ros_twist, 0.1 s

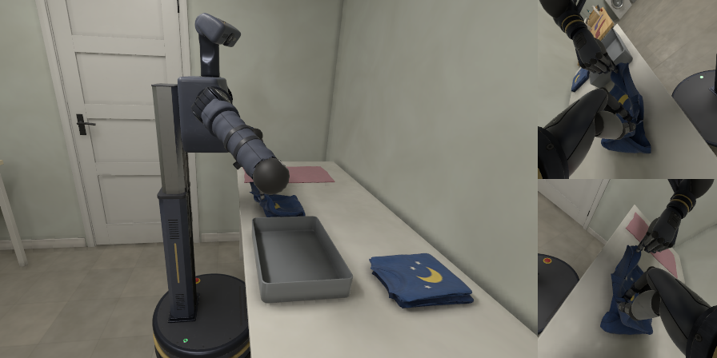R 256 -65 109, 9 0 -100, 7 100 0, 0, tips 15 36 125, 17 51 126, 6 45 63, -10 43 56, -22 42 51. L 255 119 109, 9 1 -100, -8 100 0, 0, tips 14 -38 125, 16 -53 126, 7 -45 63, -10 -43 56, -22 -41 51. Base. Camera 135 -1159 592, 12 93 -35, 99 -12 4

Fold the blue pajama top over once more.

right_twist: {linear: {x: 0.101, y: 0.004, z: 0.088}, angular: {x: -0.01, y: 0.14, z: -0.09}}
right_gripper: {position: 0.000}
right_thumb: {thumb_x: 0.000, thumb_y: 0.000, thumb_z: 0.000}
right_index: {index_x: 0.000, index_y: 0.000, index_z: 0.000}
right_middle: {middle_x: 0.000, middle_y: 0.000, middle_z: 0.000}
right_ring: {ring_x: 0.000, ring_y: 0.000, ring_z: 0.000}
right_little: {little_x: 0.000, little_y: 0.000, little_z: 0.000}
left_twist: {linear: {x: 0.095, y: -0.007, z: 0.088}, angular: {x: -0.08, y: 0.11, z: 0.00}}
left_gripper: {position: 0.000}
left_thumb: {thumb_x: 0.000, thumb_y: 0.000, thumb_z: 0.000}
left_index: {index_x: 0.000, index_y: 0.000, index_z: 0.000}
left_middle: {middle_x: 0.000, middle_y: 0.000, middle_z: 0.000}
left_ring: {ring_x: 0.000, ring_y: 0.000, ring_z: 0.000}
left_little: {little_x: 0.000, little_y: 0.000, little_z: 0.000}
cmd_vel: {linear: {x: 0.000, y: 0.000}, angular: {z: 0.00}}
